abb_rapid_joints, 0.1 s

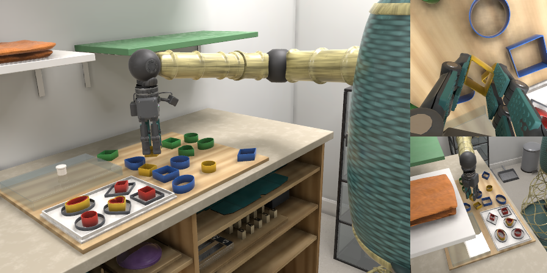R joints 83 32 100 99 -95 -97 34, 751 -47 83, -1 0 -100, -54 84 0, 33. Torso joints 563. Camera 47 834 469, 49 -82 -31, -86 -50 -4
MoveAbsJ [82.7,32.1,100.1,99.2,-94.9,-97.4,33.7], vmax, fine, tool0;
g_MoveTo 33.4;
Set_torso [563.2];

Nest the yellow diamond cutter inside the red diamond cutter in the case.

MoveAbsJ [83.2,27.5,99.5,98.0,-94.9,-97.3,33.7], vmax, fine, tool0;
g_MoveTo 29.6;
Set_torso [561.7];
